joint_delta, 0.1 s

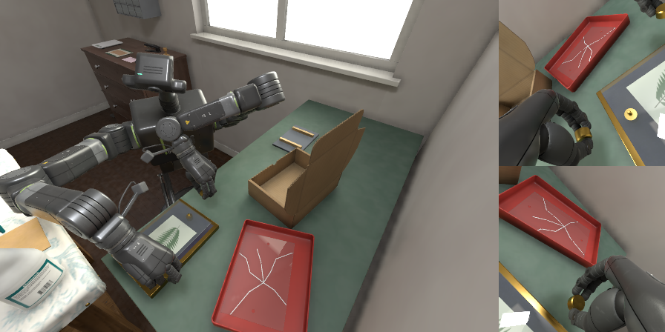R joints 123 36 -88 78 100 -67 1, 653 -128 62, 0 0 -100, 73 69 0, 18, tips 15 29 125, 24 61 126, 6 62 126, -10 42 56, -22 41 51. L joints 146 12 -98 114 96 -99 127, 440 13 50, 0 0 -100, -86 -50 0, 10, tips 15 -36 123, 23 -60 125, 6 -61 124, -10 -42 56, -22 -41 51. Torso joints 107. Base. Camera 934 -32 605, -67 28 -68, 40 92 -1

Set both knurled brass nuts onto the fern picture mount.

R474565560524600431292485t500510498i498495498m500494497r500500500l500500500 L499451499411504488474490t501490497i499506498m500505498r500500500l501501500 B500500500
